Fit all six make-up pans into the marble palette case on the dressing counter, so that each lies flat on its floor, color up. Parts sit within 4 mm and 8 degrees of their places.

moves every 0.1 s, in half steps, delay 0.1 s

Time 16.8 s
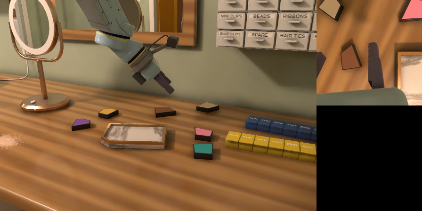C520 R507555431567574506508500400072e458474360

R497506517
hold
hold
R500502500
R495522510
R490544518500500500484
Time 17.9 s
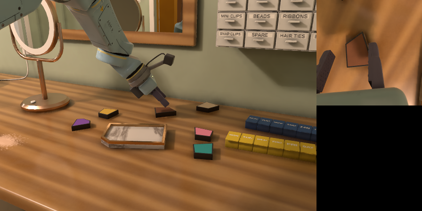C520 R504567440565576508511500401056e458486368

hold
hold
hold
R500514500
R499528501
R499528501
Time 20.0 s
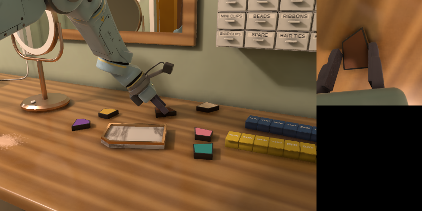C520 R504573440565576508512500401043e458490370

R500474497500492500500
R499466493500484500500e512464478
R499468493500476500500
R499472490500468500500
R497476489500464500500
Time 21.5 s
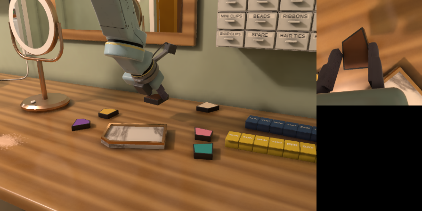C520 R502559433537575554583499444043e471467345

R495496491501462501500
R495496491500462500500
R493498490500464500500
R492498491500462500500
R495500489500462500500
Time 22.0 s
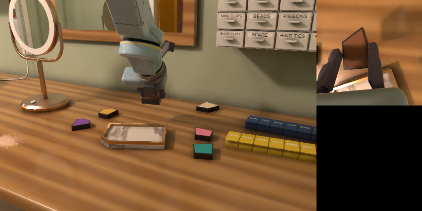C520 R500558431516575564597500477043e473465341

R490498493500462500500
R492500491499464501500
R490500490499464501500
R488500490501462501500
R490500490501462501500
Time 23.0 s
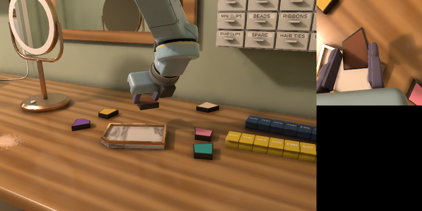C520 R494558426470575559588499547043e478469341

R488504490499464501500
R486504488501464501500
R485504487501462501500
R486506488500462500500
R485506490500462500500
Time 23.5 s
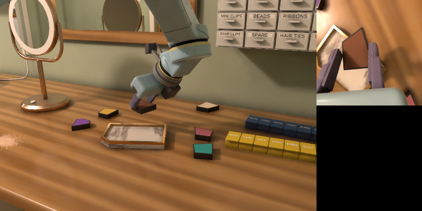C520 R491559422451575544566500575043e481475343

R485508487499462501500
R486508485499464501500
R485510487500464500500
R486514485500464500500
R488520487500470500500
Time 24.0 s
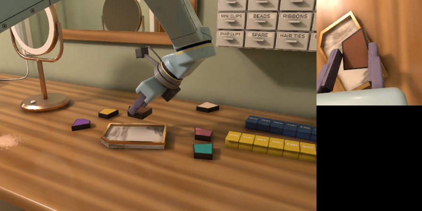C520 R486561419438575524536500593043e483482347

R490518490500478500500
R495512494500488500500
hold
hold
hold
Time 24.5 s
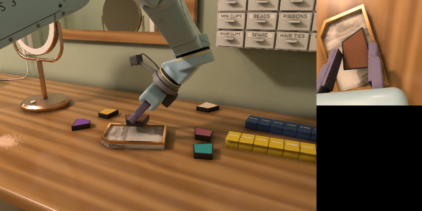C520 R485564417436575516523500597043e483485348

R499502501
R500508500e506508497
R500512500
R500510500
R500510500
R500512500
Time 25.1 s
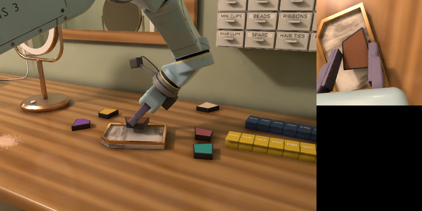C520 R485566417436575516523500597043e484487348

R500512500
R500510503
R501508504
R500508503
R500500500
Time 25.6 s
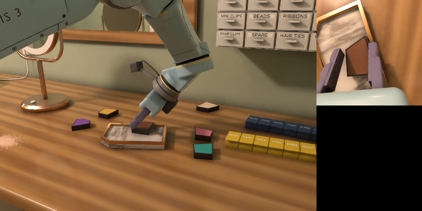C520 R485569417436575516523500597040e484489349

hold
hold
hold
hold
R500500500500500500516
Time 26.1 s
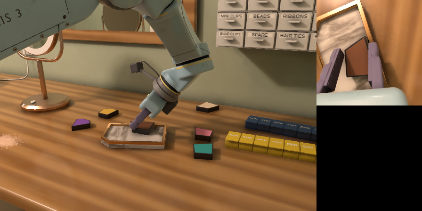C520 R485569417436575516523500597040e484489349

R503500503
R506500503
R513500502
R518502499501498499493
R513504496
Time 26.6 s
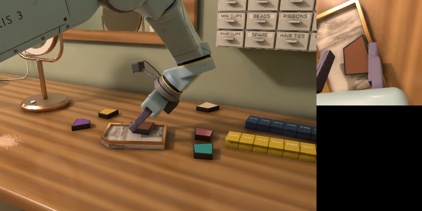C520 R487569418436575516523499597056e485490349

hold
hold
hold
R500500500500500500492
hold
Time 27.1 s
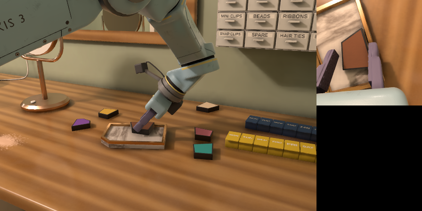C520 R488569417436575516522499597044e485490349

hold
R500500500500500500497
hold
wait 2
R497498500
R492496500
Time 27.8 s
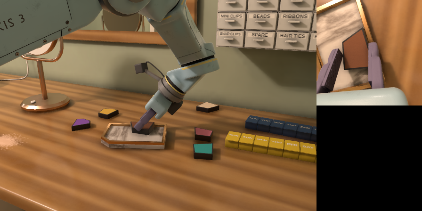C520 R488569417436575516523499597043e485490349

R489496500500502500500
R490500501
R490502501
R493502501
R496502501
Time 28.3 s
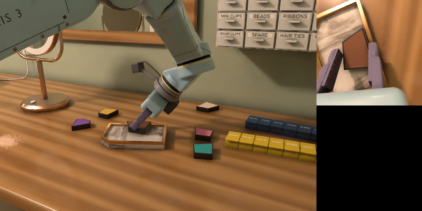C520 R485569417436575516523499597043e484488349

hold
hold
hold
R500500500501500501507
hold
hold
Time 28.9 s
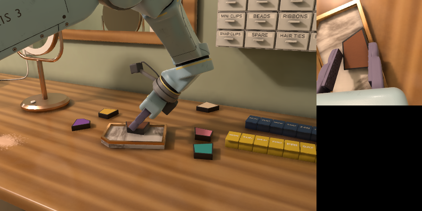C520 R485569418436575516523499597046e484489349

hold
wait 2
R500500503
R501498504
R498488504
R494478508499502499500
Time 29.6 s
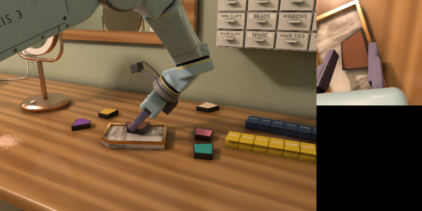C520 R485568418435575516523499597050e484489349

R484472524499504499500
R473470542501506499507
R463476557501510499500
R454484568500512500500
R450494575500512500500
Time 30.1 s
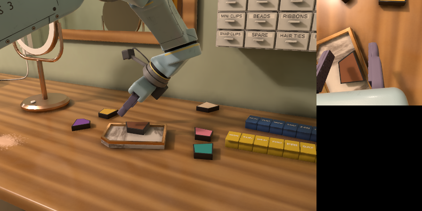C520 R477561430438575521530499595057e477487355

R450502575499514499500
R451508574499514499500
R456516569501512499500
R463526554501508499500
R476526536500506500500
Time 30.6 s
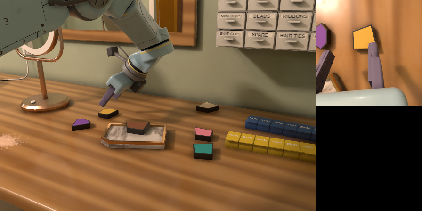C520 R464565449441576527540499592057e468494365

R490518518500504500500
hold
hold
hold
R499514499
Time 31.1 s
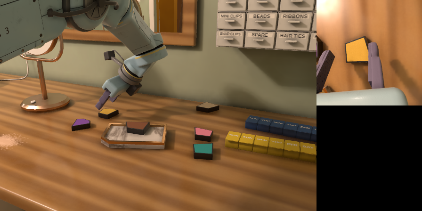C520 R463567451441576528542499591057e467497367

R499528499e508516500
R499528499
R499516499500500500494
R497510497
R497504497
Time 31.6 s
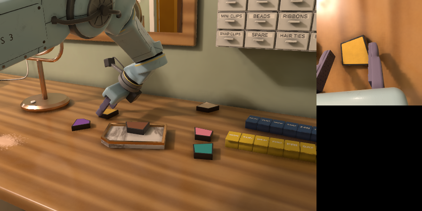C520 R462572451441576528541499591051e468499367

R500500497
hold
R500500500500500500491
hold
hold
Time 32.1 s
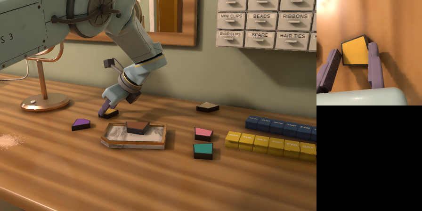C520 R462572450441576528542499591044e468499367

hold
R500500500500500500497
hold
hold
R501488499500502500500
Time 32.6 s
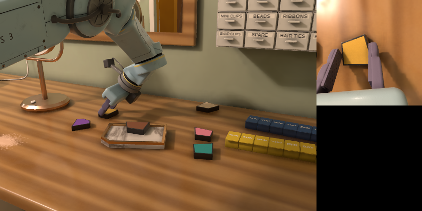C520 R462572450441576528542499591044e468499367

R503474497500508500500
R506468492500516500500
R509470489500524500500
R510474485500532500500
R510476482500536500500
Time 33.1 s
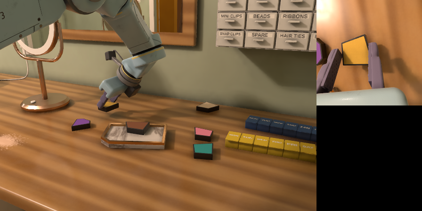C520 R464565448447576538558499582044e468487362

R512480481500536500500
R512484481500538500500
R511486479500538500500
R511488479500538500500
R511490479500538500500
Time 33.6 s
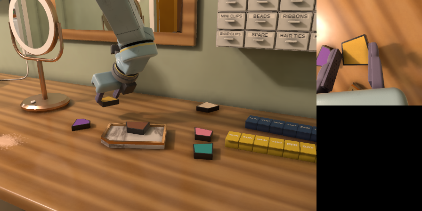C520 R467561443464576554583499556044e466472354

R511492479500536500500
R509492478500538500500
R509494478500538500500
R509494478500538500500
R509494478500538500500
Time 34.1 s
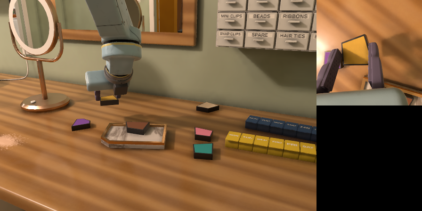C520 R470559437485576563597500523044e466464347

R509496478500538500500
R508496476500538500500e561512454
R508496476500538500500
R505492479501538499500
R506496478500538500500
